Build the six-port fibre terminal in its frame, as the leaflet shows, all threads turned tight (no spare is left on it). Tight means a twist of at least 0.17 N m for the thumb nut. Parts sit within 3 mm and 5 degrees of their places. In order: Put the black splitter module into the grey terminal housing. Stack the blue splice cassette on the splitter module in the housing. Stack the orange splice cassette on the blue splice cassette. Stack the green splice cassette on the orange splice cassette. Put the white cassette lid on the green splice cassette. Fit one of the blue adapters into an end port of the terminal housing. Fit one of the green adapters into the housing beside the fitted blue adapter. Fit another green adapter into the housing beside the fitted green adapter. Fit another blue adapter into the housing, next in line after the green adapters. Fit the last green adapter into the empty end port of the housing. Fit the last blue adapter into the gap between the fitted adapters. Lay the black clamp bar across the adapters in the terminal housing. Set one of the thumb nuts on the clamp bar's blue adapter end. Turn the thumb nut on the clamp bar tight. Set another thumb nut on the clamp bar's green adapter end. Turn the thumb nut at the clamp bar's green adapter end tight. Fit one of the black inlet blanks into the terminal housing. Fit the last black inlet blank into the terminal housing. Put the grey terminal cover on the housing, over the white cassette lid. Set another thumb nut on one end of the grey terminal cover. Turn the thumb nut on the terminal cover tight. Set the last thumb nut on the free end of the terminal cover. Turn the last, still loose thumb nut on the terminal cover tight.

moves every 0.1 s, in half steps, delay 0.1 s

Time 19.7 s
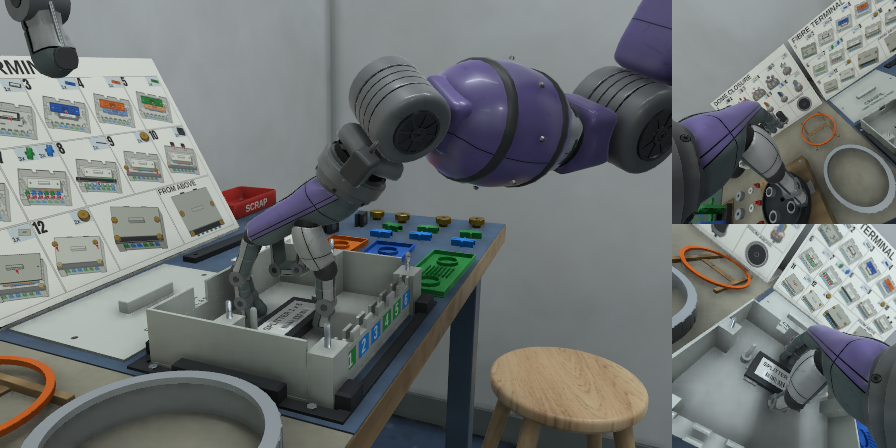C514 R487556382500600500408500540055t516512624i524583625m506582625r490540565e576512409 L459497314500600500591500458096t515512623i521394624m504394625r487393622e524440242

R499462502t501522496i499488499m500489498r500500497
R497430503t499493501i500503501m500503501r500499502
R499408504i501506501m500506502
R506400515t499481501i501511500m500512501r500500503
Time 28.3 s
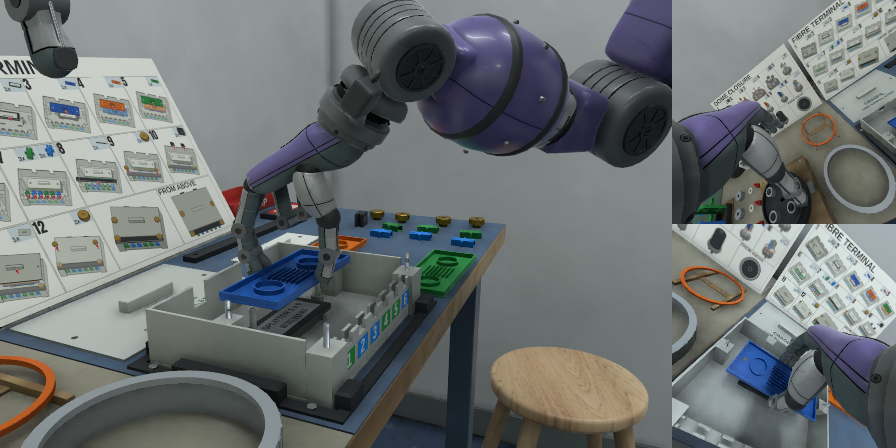C514 R487543381500600500409500542054t514511624i523579625m506579626r490543556e573511410 L459497314500600500591500458096t515512623i521394624m504394625r487393622e524440242

R494502501
R496504502
R497506500
R500506500
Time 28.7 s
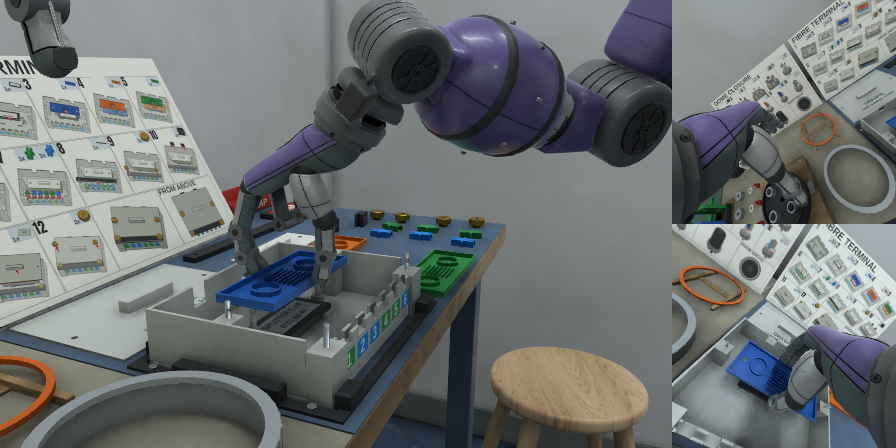C514 R486544382500600500409500542054t514511624i523579625m506579626r490543556e572511410 L459497314500600500591500458096t515512623i521394624m504394625r487393622e524440242

R500506500
R500508500
R502510501
R500512500t501511500i500496500
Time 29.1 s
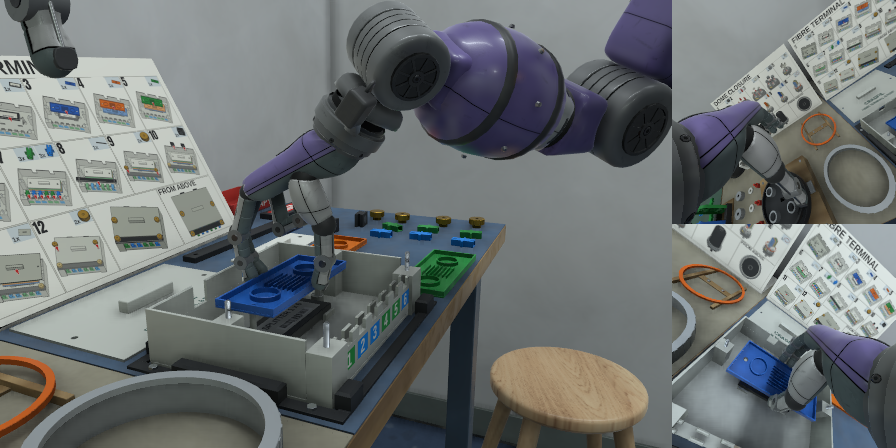C514 R486545382500600500409500542054t514511624i523579625m506579626r490543556e573511410 L459497314500600500591500458096t515512623i521394624m504394625r487393622e524440242

R500512500
R500512500
R500512500
R500512500
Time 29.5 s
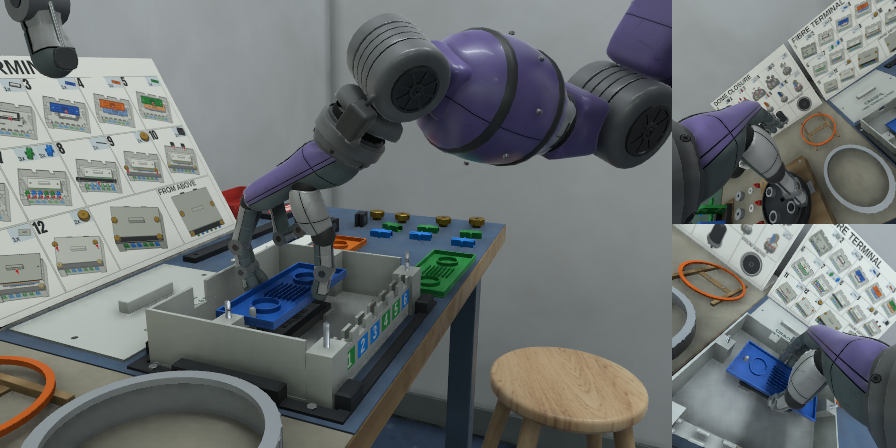C514 R486548382500600500409500542054t514511625i524580626m506579626r490543556e573511410 L459497314500600500591500458096t515512623i521394624m504394625r487393622e524440242

R501510498
R501512498
R500512500
R500512500
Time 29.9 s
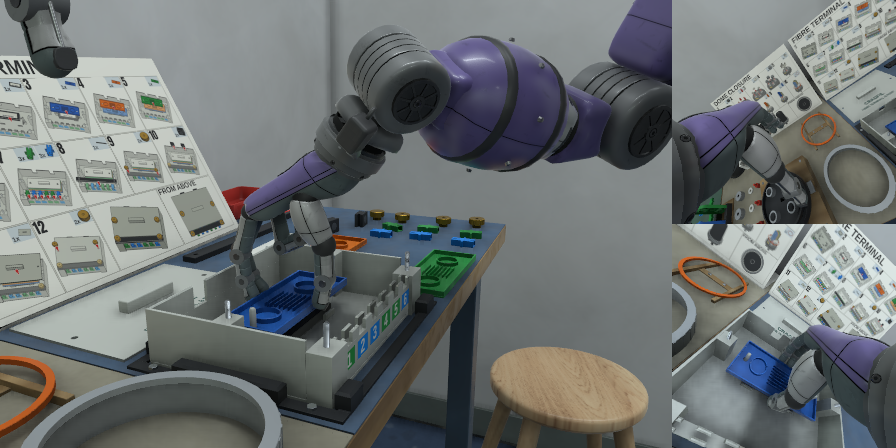C514 R486550382500600500409500542054t514511625i524580626m506579626r490543556e574511410 L459497314500600500591500458096t515512623i521394624m504394625r487393622e524440242

R500508500
R500506500
R500506500
R500506500
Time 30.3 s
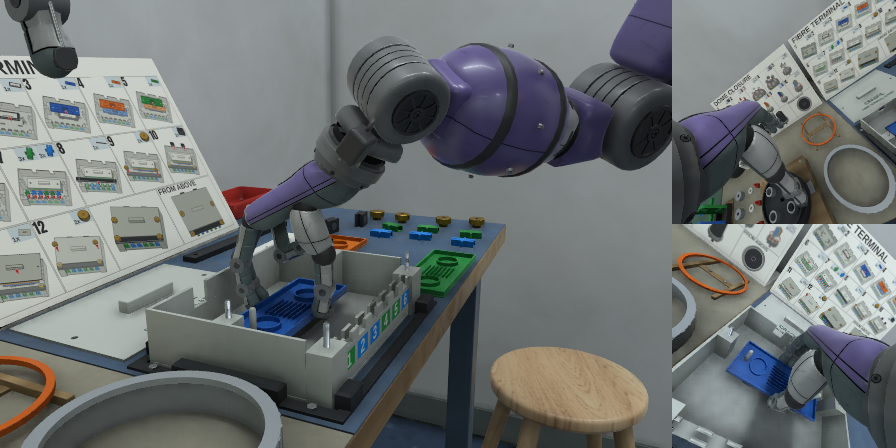C514 R486552382500600500409500541054t514511625i524580626m506579626r490543556e574512409 L459497314500600500591500458096t515512623i521394624m504394625r487393622e524440242

R500506500
R500504500
hold
hold
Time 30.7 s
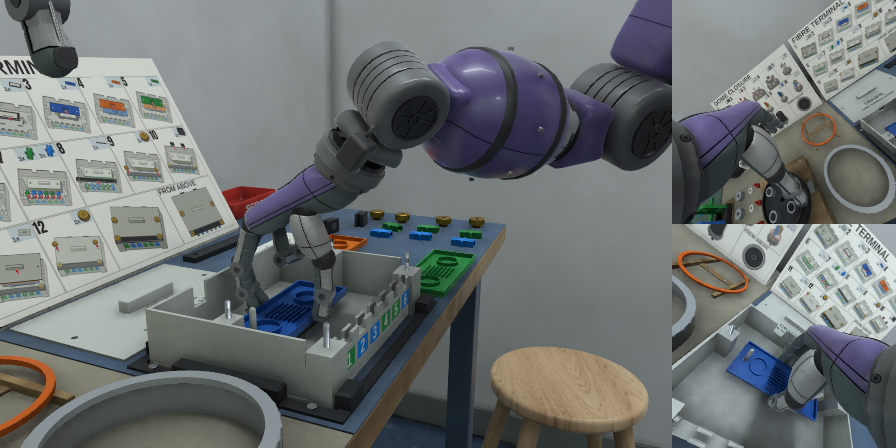C514 R486553382500600500409500542055t515510625i524580626m506580626r490543556e574512409 L459497314500600500591500458096t515512623i521394624m504394625r487393622e524440242

Rt501505500i500498500m500497500
Rt501500500i500499500m500499500
Rt500499500i500501500m500501500
Rt500499500i500502500m500502500
Rt500498500i500503500m500503500
Rt500497500i500503500m500503500
Rt500497500i500505500m500506500r500499504
Rt500499500m500504500r500498506
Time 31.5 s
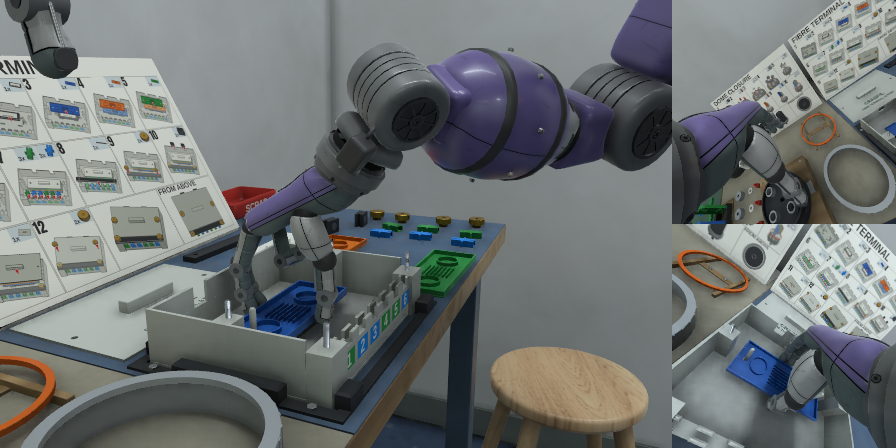C514 R486553382500600500409500542060t515507625i524583626m506583626r490543556e574512409 L459497314500600500591500458096t515512623i521394624m504394625r487393622e524440242

R500498500r500498507
Rr500499505
R500488500m500499500r500499504
R500474500t501505500i500498500m500497499r500500501
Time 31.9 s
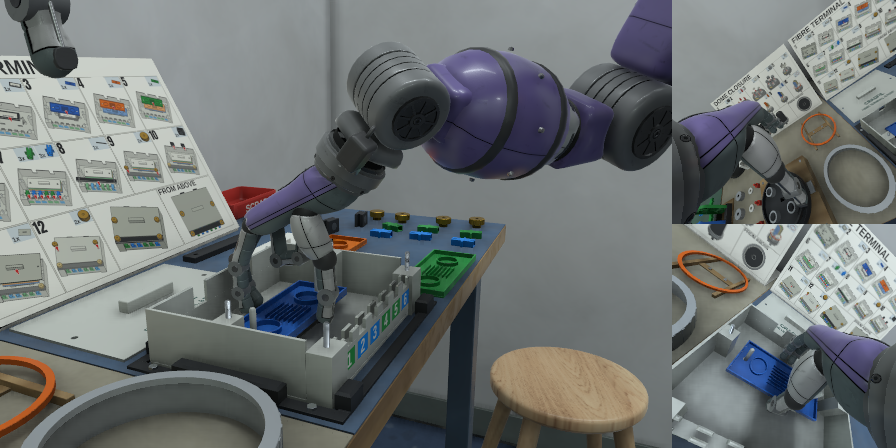C514 R486553382500600500409500542065t515506625i524587626m506587626r490541564e574512409 L459497314500600500591500458096t515512623i521394624m504394625r487393622e524440242

R500448503t501500500i500501500m500499500r500500501
R501422506t501506500i500497500m500498500r500500499e481490510
R504412524t500498500i500501500m500502500r500500501e481488523
R508422553500502500500e491488539
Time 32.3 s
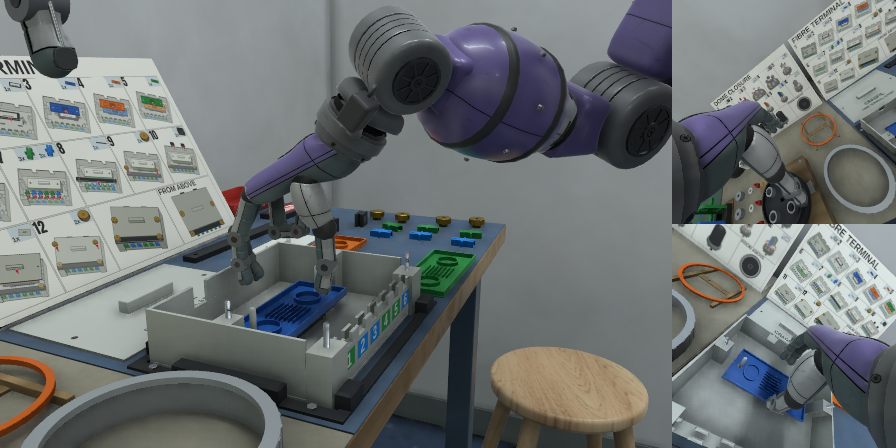C514 R487543382500600500409500542061t515509625i524586626m506585625r490540565e573511410 L459497314500600500591500458096t515512623i521394624m504394625r487393622e524440242

R512450583
R513480598
R515504605500502500500
R516516606
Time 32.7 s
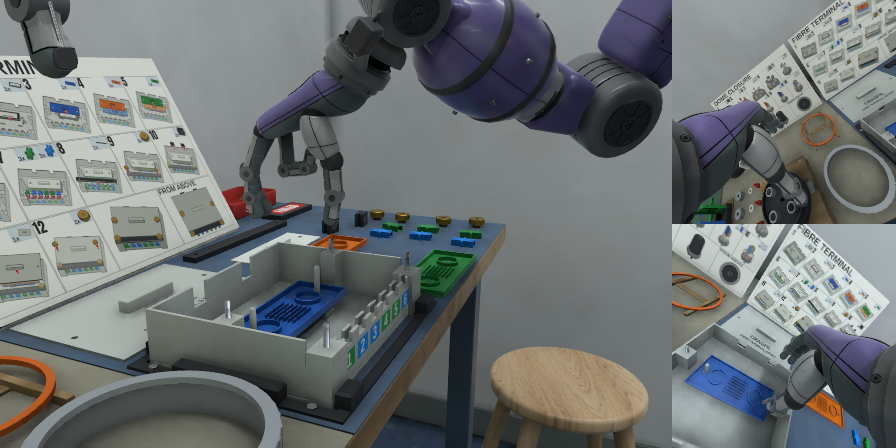C514 R489532396500600500409500542065t515507625i524587626m506587625r490540566e574509420 L459497314500600500591500458096t515512623i521394624m504394625r487393622e524440242

R518522605500502500500
R516524606
R516526604500502500500e541482557
R514528602
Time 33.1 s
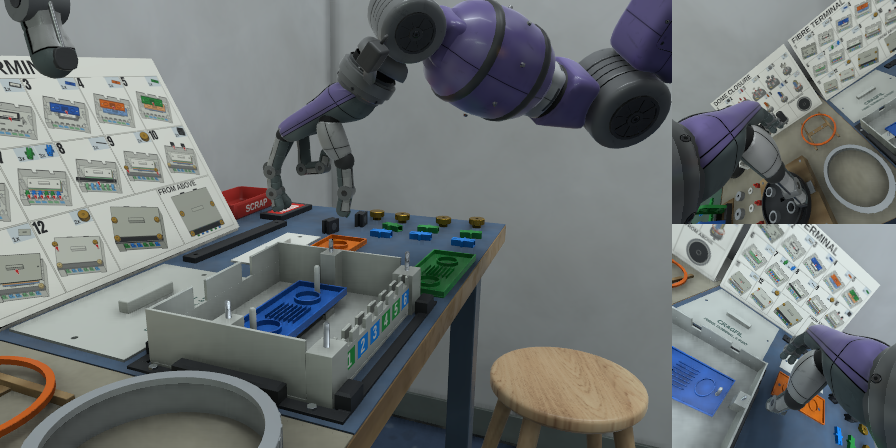C514 R492536418500600500410500543065t515507625i524587626m506587625r490540566e583508431 L459497314500600500591500458096t515512623i521394624m504394625r487393622e524440242

R514538594500502500500
R514556587
R510560560500502500500
R506554528
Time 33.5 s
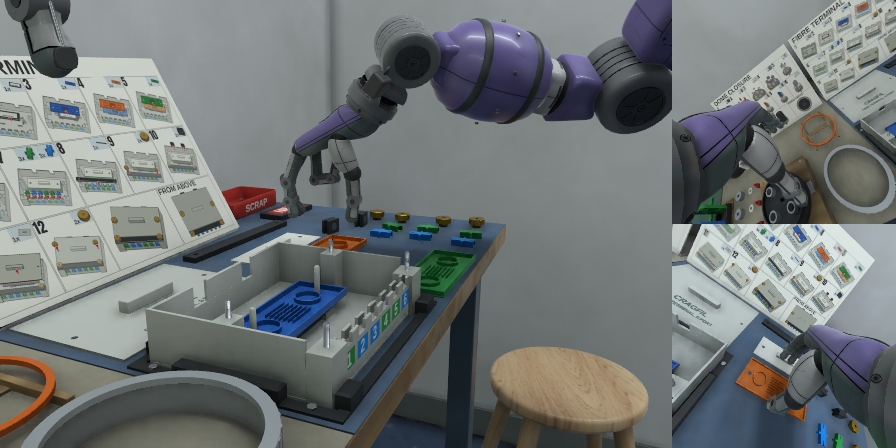C514 R494544437500600499410500544065t515507625i524587626m506587625r490540566e591504440 L459497314500600500591500458096t515512623i521394624m504394625r487393622e524440242

R501538506
R500522497
hold
hold
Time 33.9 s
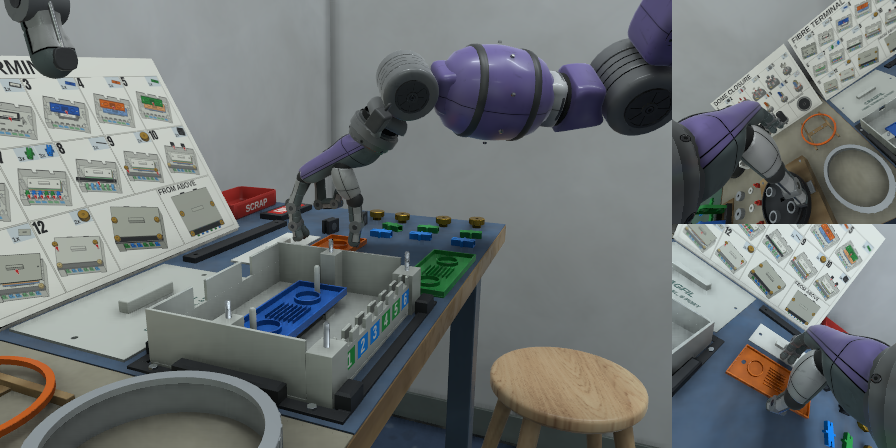C514 R495552441500600500411500545065t515507625i524587626m506587625r490540566e592505439 L459497314500600500591500458096t515512623i521394624m504394625r487393622e524440242

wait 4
R499500502t500499500i500501500
R497502503t500506500i500498500m500496500r500500499
R497506503t500500499i500499500m500498500r500499500
R499510502t500505500i500498500m500497500r500500499
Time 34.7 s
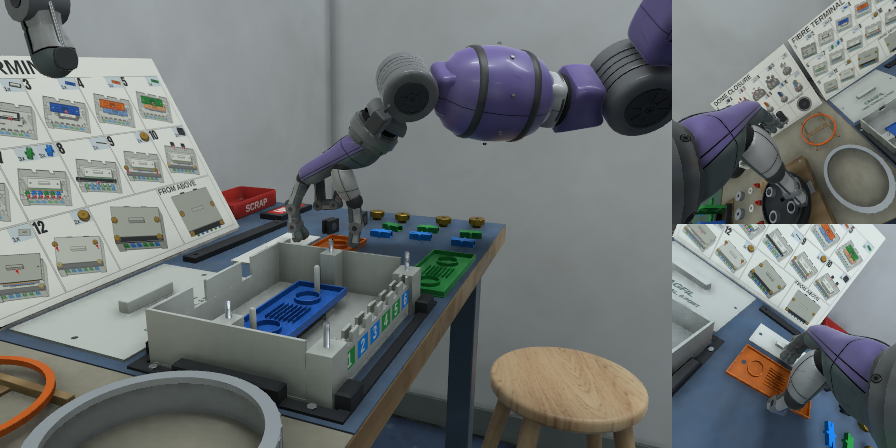C514 R495553441500600500411500545063t515508625i524587626m506586625r490540566e592505439 L459497314500600500591500458096t515512623i521394624m504394625r487393622e524440242

R500512500t500499500m500501500r500500501
R501512498
R501512498
R500510500
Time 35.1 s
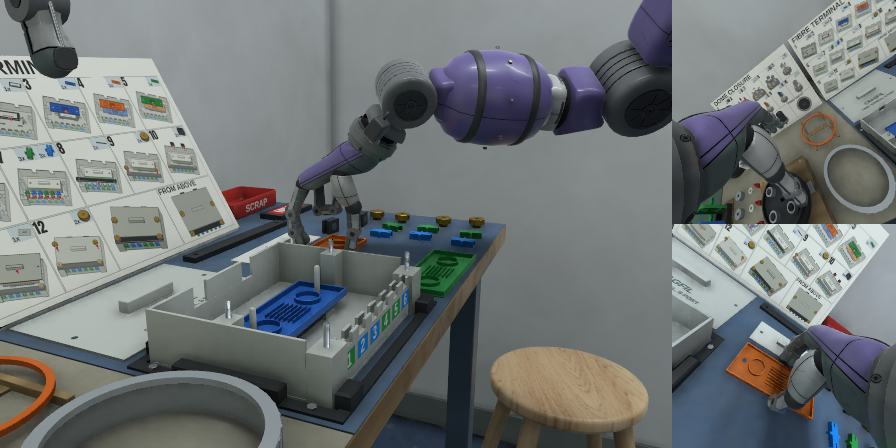C514 R495555441500600500411500545060t515510625i524585626m506585625r490540566e592505439 L459497314500600500591500458096t515512623i521394624m504394625r487393622e524440242

R500508500
R500506500
R500504500
R500504500
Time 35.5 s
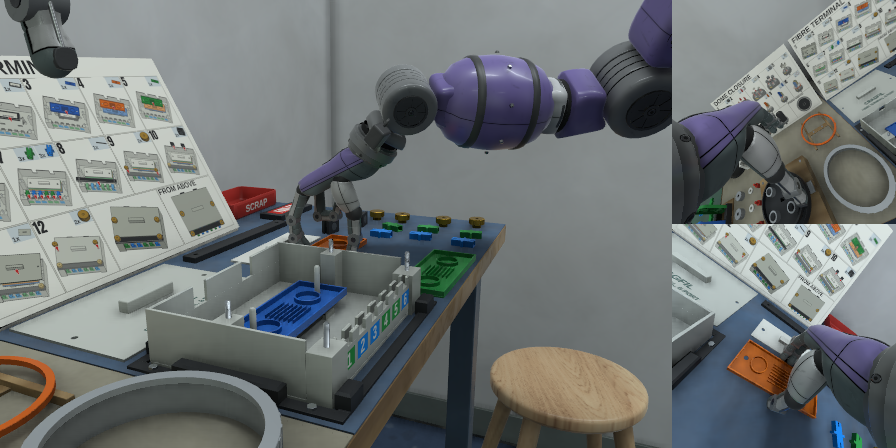C514 R495557441500600500411500545061t515509625i524585626m506585625r490540566e592506438 L459497314500600500591500458096t515512623i521394624m504394625r487393622e524440242

hold
R500500500
Ri500501499
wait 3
Ri500500501
hold
R500502500
R500504500t500501500i500499500m500499501
Rt500504500i500496500m500495501
Rm500495500
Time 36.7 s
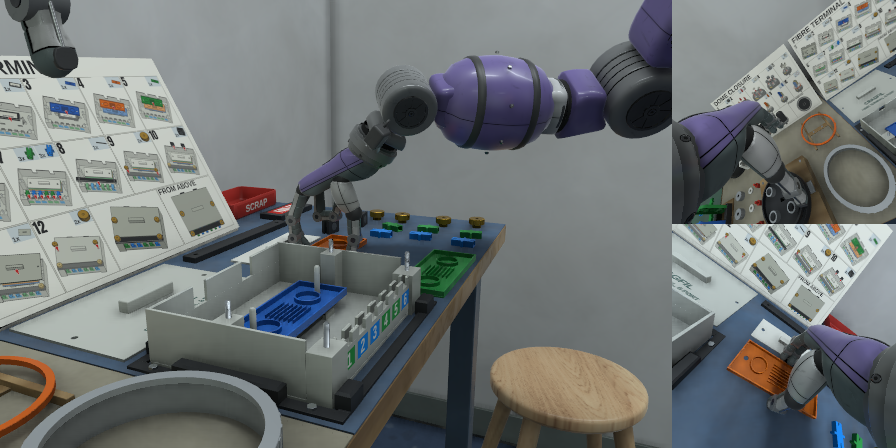C514 R495557441500600500411500545061t515509625i524585626m506584625r490540566e592506438 L459497314500600500591500458096t515512623i521394624m504394625r487393622e524440242

Rt500504500i500496500m500495500
Rt500499500i500496500m500494500
Rt500502500i500499500m500499500r500500499
Rt500507499i500498499m500497499r500500498
